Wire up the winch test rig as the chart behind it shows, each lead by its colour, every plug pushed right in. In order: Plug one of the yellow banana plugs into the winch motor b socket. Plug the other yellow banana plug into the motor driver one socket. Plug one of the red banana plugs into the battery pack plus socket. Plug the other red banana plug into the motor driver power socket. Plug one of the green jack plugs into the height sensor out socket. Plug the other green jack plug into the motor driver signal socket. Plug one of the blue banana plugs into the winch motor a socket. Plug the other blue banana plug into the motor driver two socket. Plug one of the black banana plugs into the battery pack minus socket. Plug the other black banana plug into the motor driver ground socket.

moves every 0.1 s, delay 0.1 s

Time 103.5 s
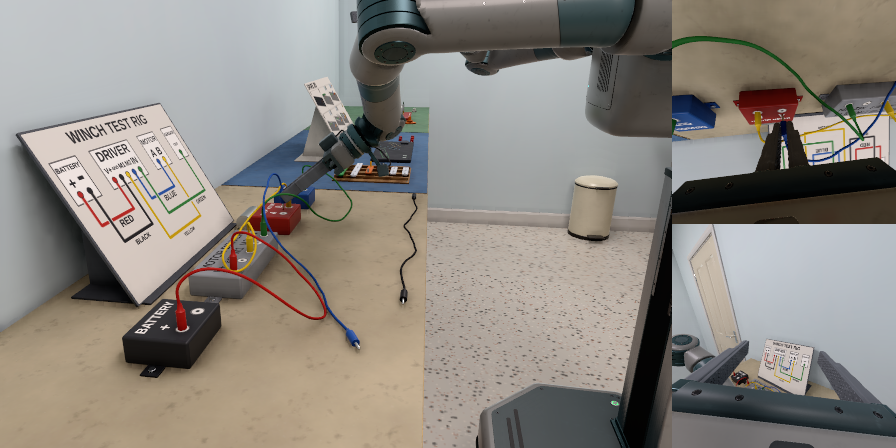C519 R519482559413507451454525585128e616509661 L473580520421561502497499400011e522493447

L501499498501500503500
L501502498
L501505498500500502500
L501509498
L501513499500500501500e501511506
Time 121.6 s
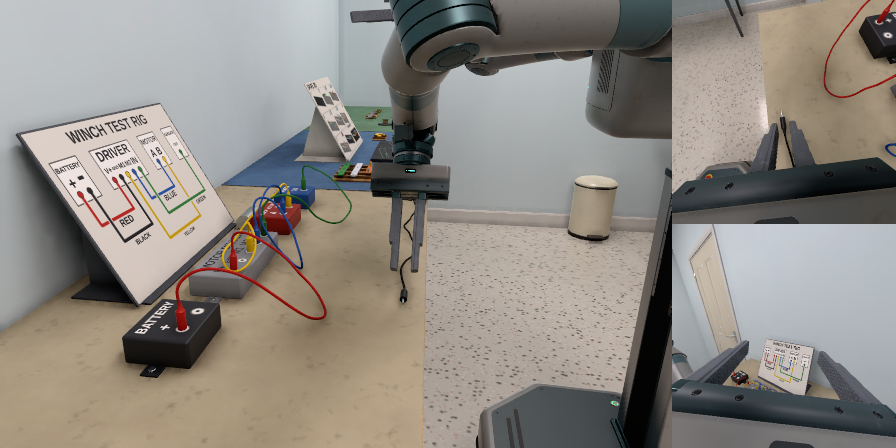C519 R519482559413507451454525585128e615509661 L528588442489583445402500519021e531494404

L500520487
L499520486
L499515490
L500510493500500500500
hold
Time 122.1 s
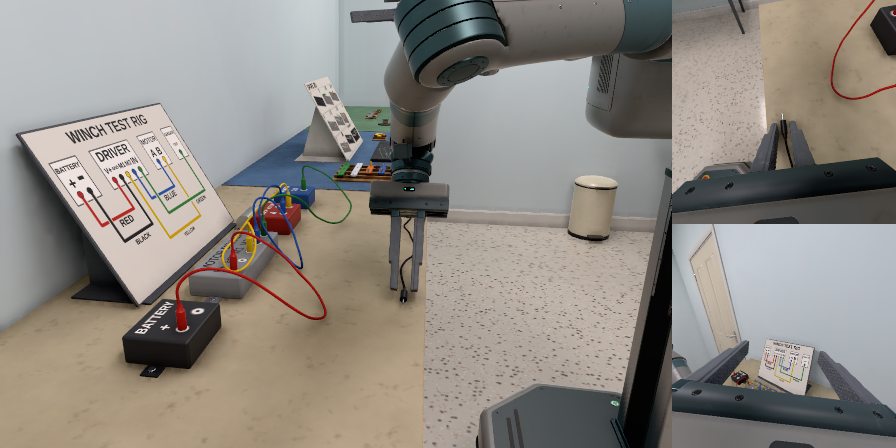C519 R519482559413507451454525585128e615509661 L528596437490583445401500517021e533498401

L501501498500500500479
hold
hold
hold
hold
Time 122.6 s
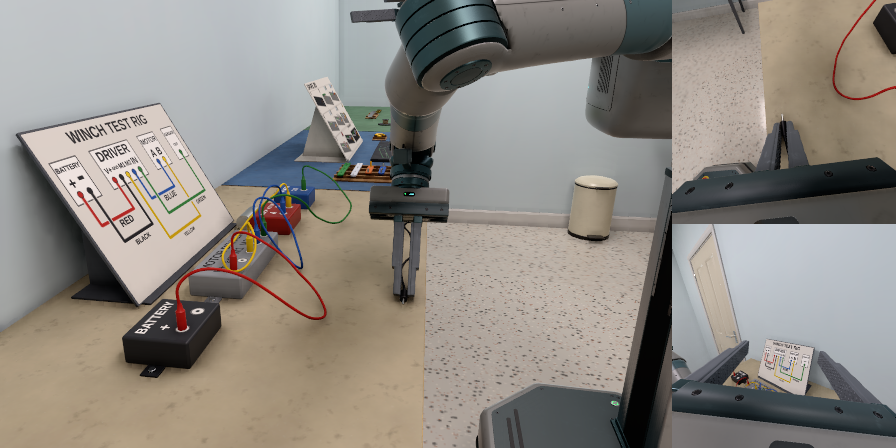C519 R519482559413507451454525585128e615509661 L528597437491583445401500517011e533499400

L500497500
L500494500
L501484500e499487500
L501472499
L499457498500499502500
L494446496500497505500
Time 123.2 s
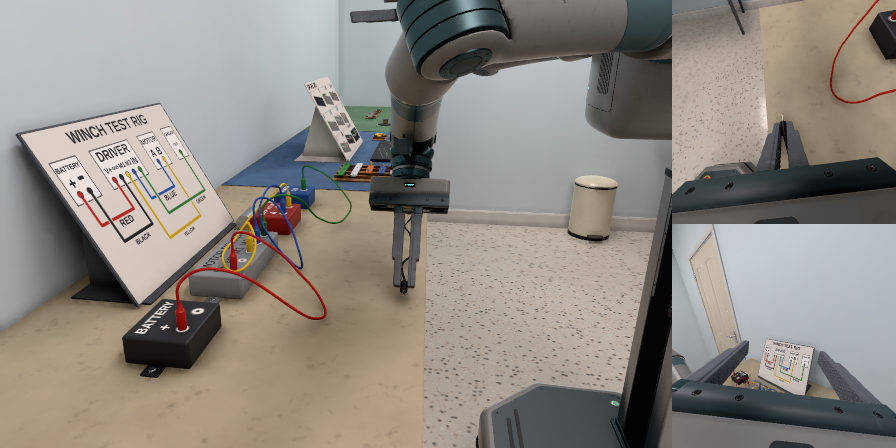C519 R519482559413507451454525585128e615510661 L527589437490583445401499517011e533493399

L486438492500493511500
L477435487501489518500
L465439481503484528500
L455446476507481536500e522476469
L446460473512478542500e526488462
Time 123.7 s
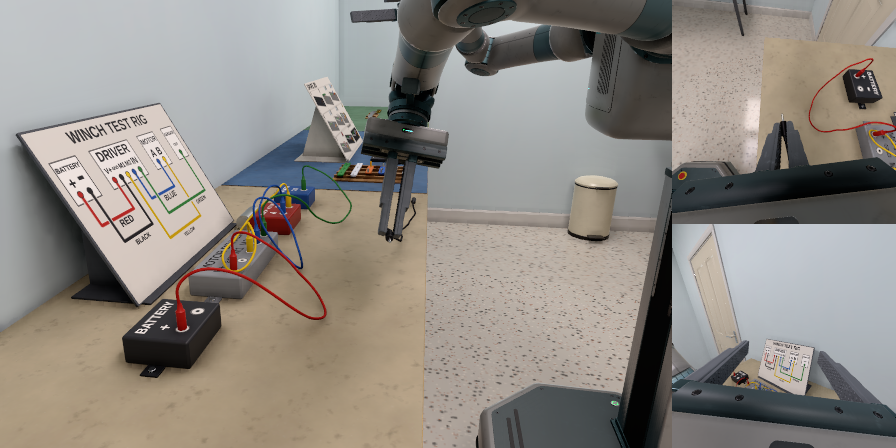C519 R519482559413507451454525585128e615510661 L519568433479581446403477504011e537483392

L441472471518477545500e530500459
L439483471525477545500e537512451
L438490472531479545500e543519447
L439494473538480542500
L439496473543481540500
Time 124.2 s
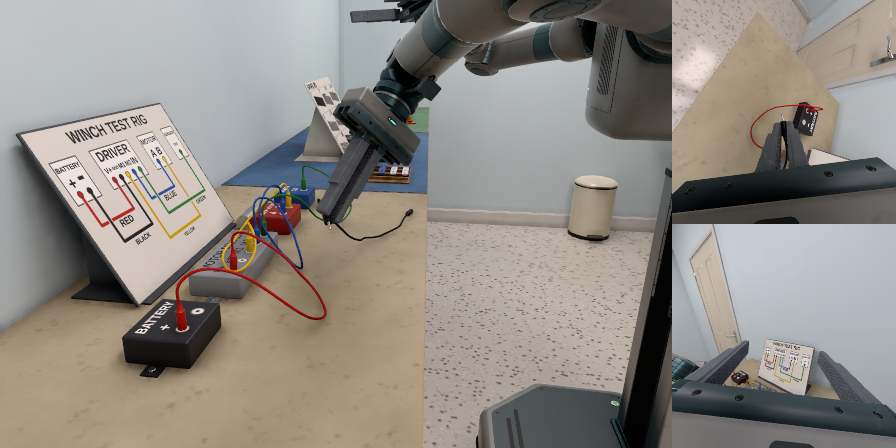C519 R519482559413507451454525585128e615510661 L495559422448574458436433461011e550482374

L440496474549483535500
L440496475553485530500
L441495477554487524500
L442496480553490518500
L447499484546493512500
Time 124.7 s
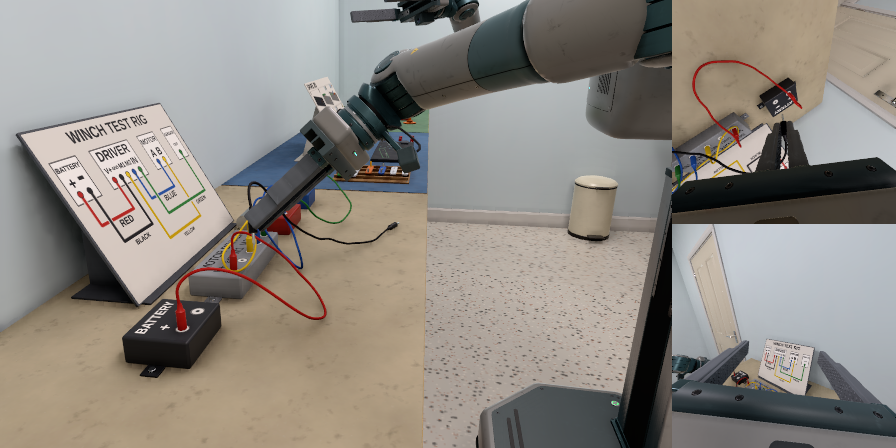C519 R519482559413507451454525585128e615510661 L471558412424565490478460411011e571492356

L453505489537495507500
L464516494525497503500e493507504
L474528498515498502500e487509508
L486539501508499501500
L494545502
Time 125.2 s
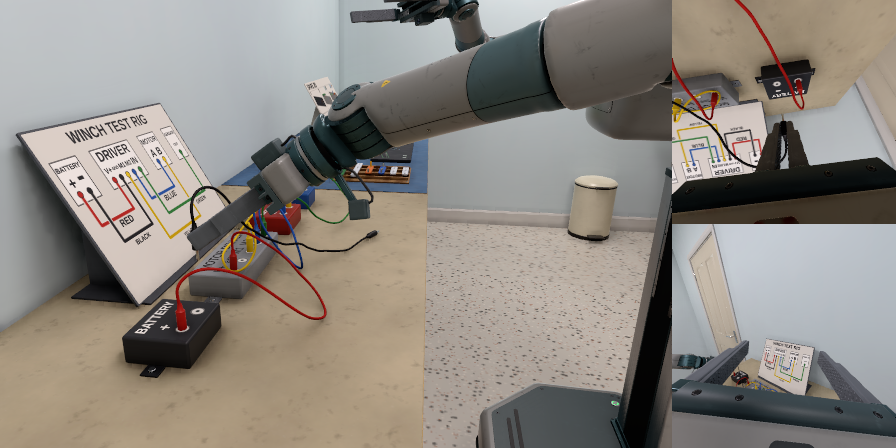C519 R519482559413507451454525585128e615510661 L454565409419558511486499401011e573497355

L499543501
L501536501
L501524500
L501514501
hold
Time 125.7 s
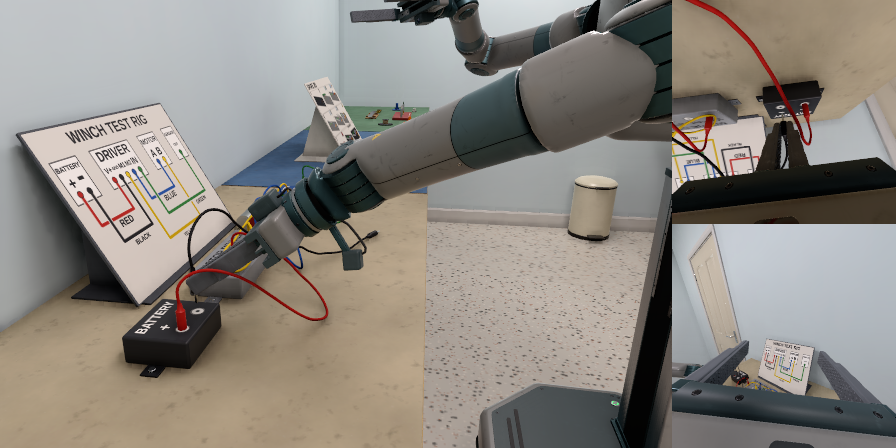C519 R519482559413507451454525585128e615510661 L453579409419558512486501401011e570503357

hold
L501500500
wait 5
L501499501
L502499502500500501500
hold
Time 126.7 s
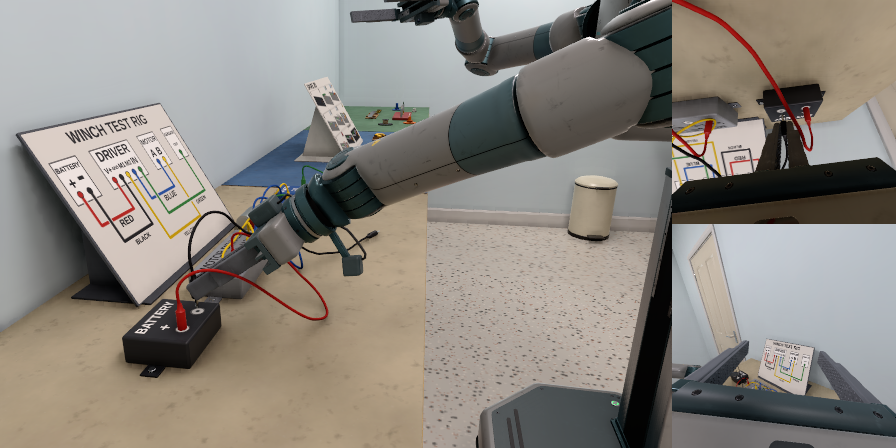C519 R519482559413507451454525585128e615510661 L453580409419558512486500401011e570503357

L502501502
L501504501
L501509501
L501513500
L501515500
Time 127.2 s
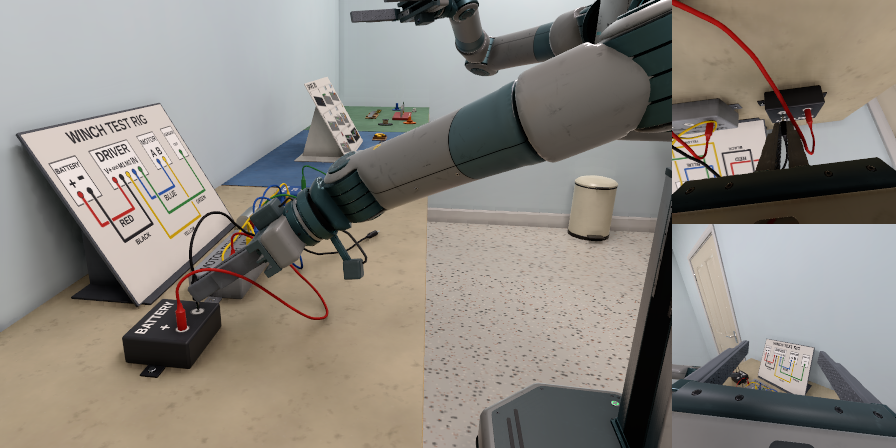C519 R519482559413507451454525585128e615510661 L453582409419557512486500401011e570505358

L502517501500501500500
L502518501
L502517501
L502517501
hold
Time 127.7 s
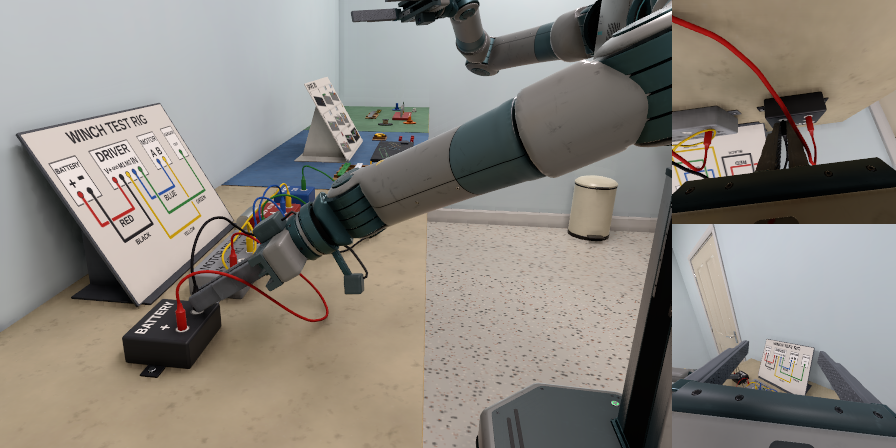C519 R519482559413507451454525585128e615510661 L453585409418555512486500401011e570508358

L502513501
hold
L502510501
L502506501e496495502
L502502501e495492502
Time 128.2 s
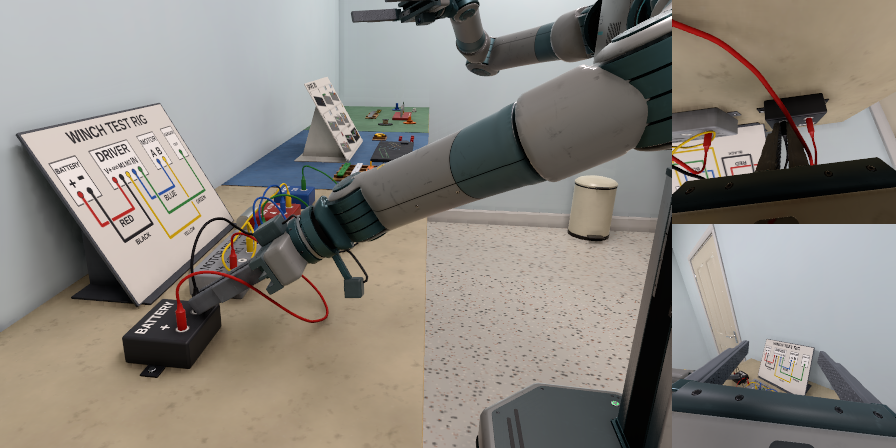C519 R519482559413507451454525585128e615510661 L453586409417555512486500401011e570508358

L502499501
L502498501500500498500
L502497501
hold
hold
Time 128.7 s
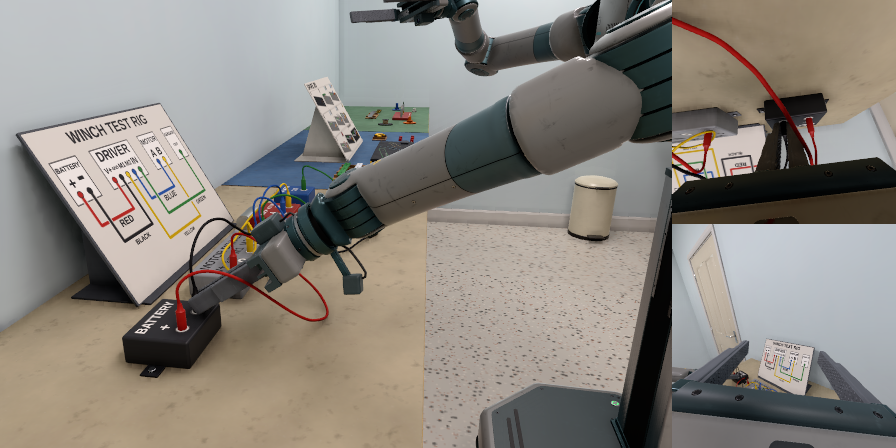C519 R519482559413507451454525585128e615510661 L453586409418557512486500401011e569506358

hold
L502497501500500500510
hold
hold
hold
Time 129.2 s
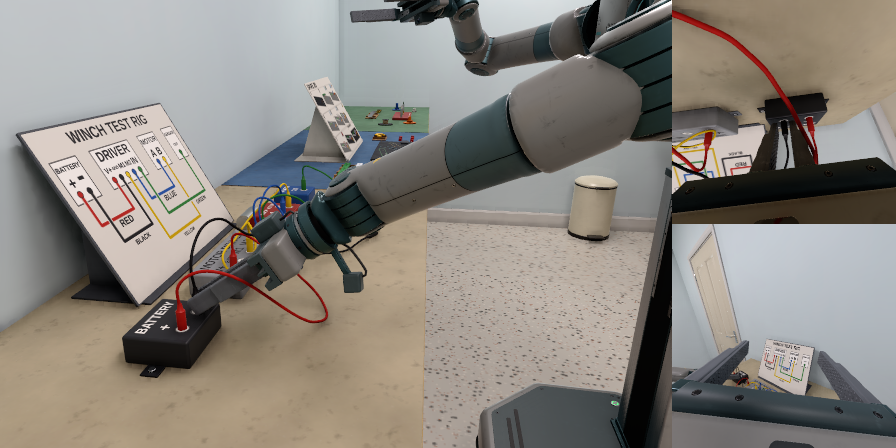C519 R519482559413507451454525585128e615510661 L453585409419557512486500401021e569506358

L501499500
L504497500
L510490499
L519481498
L527468497
L533456497501500500500
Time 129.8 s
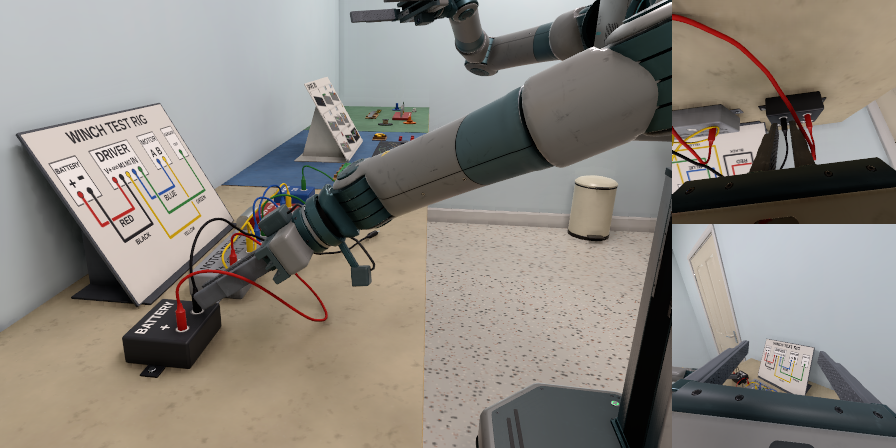C519 R519482559413507451454525585128e615510661 L457582409419557512486500401021e571505357

L535452502504501499500
L535455511510502496500
L533468526519502492500
L531483544529503486500
L529495556534502480500e497491500
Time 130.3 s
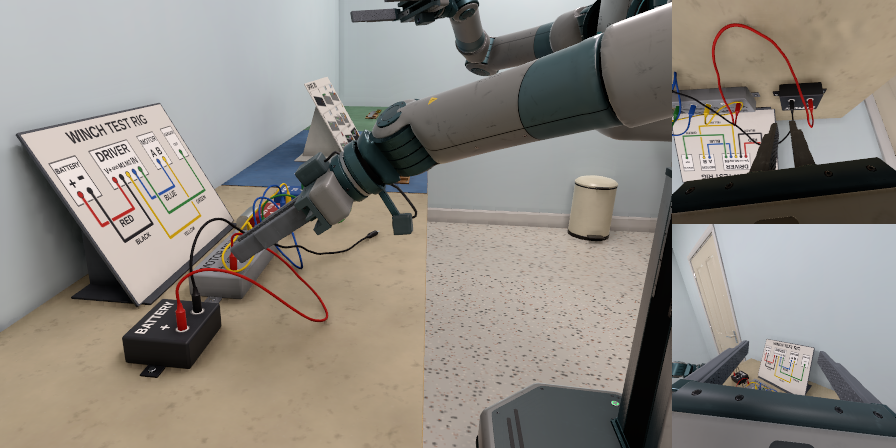C519 R519482559413507451454525585128e615510661 L470566413422559520485513402021e584498349

L526502560534502477500e488492505
L525504559532501475500e482493508
L525505558530500472500e477494511
L527506560527499468500e472499515
L529506563525499465500e469507518
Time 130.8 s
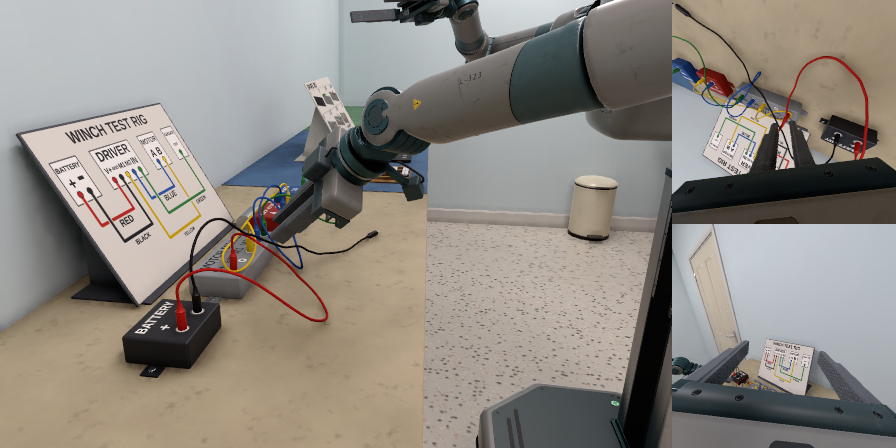C519 R519482559413507451454525585128e615510661 L481568437447567551500560420021e579495351

L534507570521497459500e462515524
L539508577518496452500e451514533
L543510582512494448500
L544510583505493446500
L543509581496491448500
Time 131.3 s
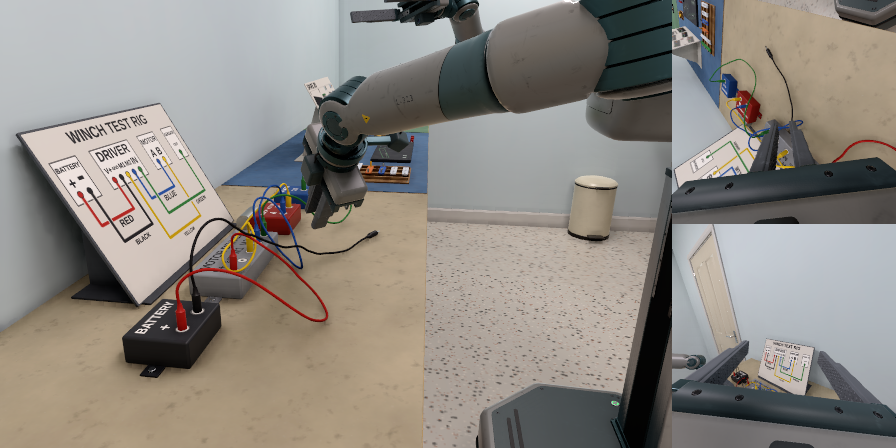C519 R519482559413507451454525585128e615510661 L495573467489575565547561437021e560499364

L543510578489490451500
L540512572484490457500e436493579
L536514565481490465500e444491579
L531518554482492474500
L526523543486494483500
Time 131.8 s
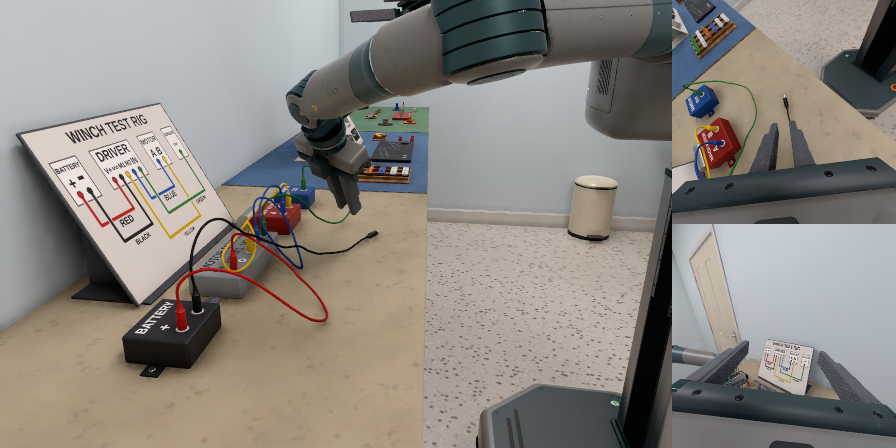C519 R519482559413507451454525585128e615510661 L510578495527582550578512439021e536497393

L520524532491496491500
L516523522
L511519514498499498500
L507513508
hold
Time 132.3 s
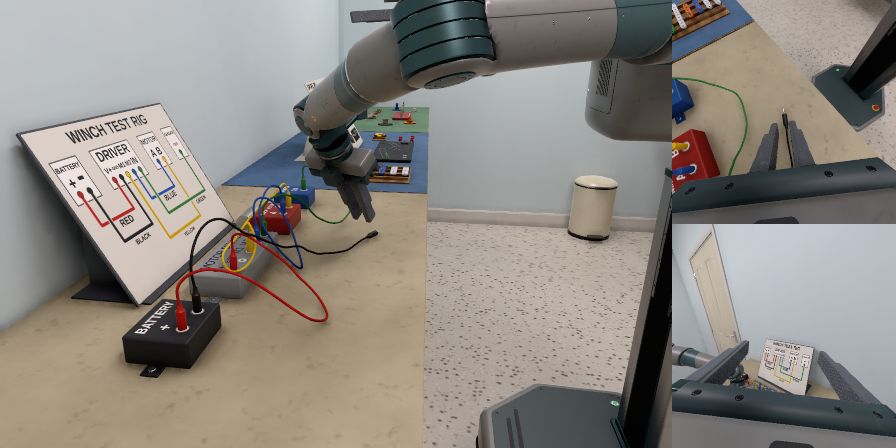C519 R519482559413507451454525585128e615510661 L516587505533583544581500441021e531500404

hold
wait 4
L501500499
hold
hold
hold
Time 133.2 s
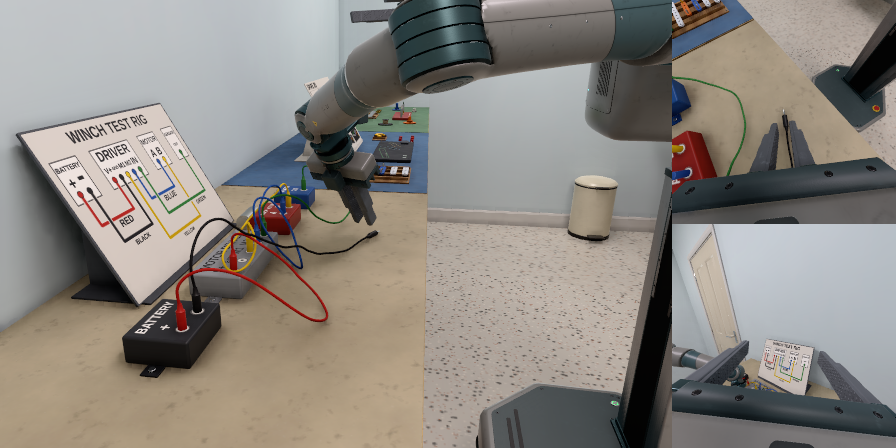C519 R519482559413507451454525585128e615510661 L517588505533583544581500441021e531500405

L502501500500499501500
L504504501500498501500
L507510504500497501500
L509516507
L510520509500498500500
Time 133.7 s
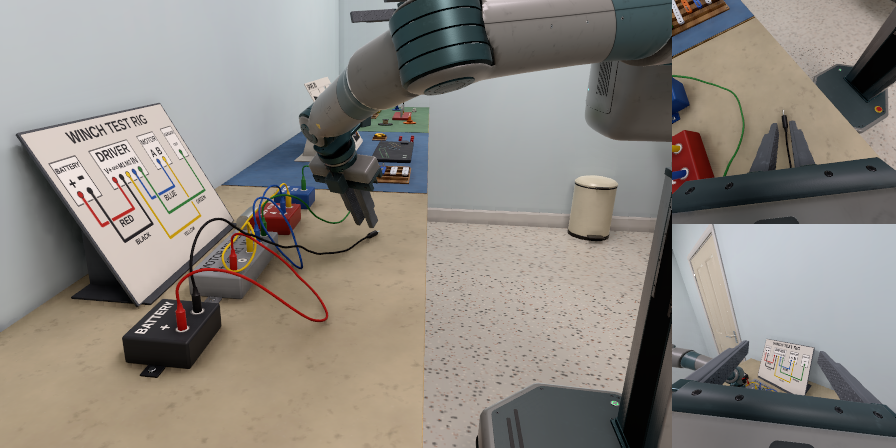C519 R519482559413507451454525585128e615510661 L518591506531584545582500443021e531502405

L510520510e497511511
L508515507e497508510
L505509505e498505507
L503504502e499501503
L501501501500500501479e499501503
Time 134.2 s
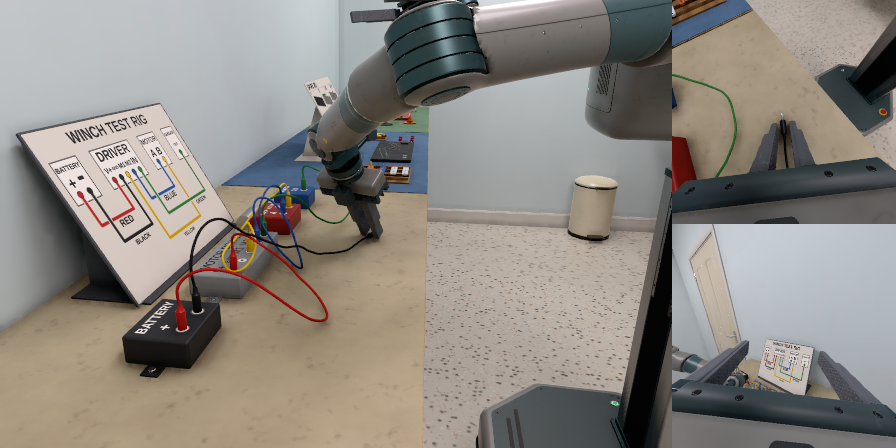C519 R519482559413507451454525585128e615510661 L521596509531584545583500444021e530504407

hold
hold
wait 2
L501497499
L501494499500499500500
L501483499500498500500
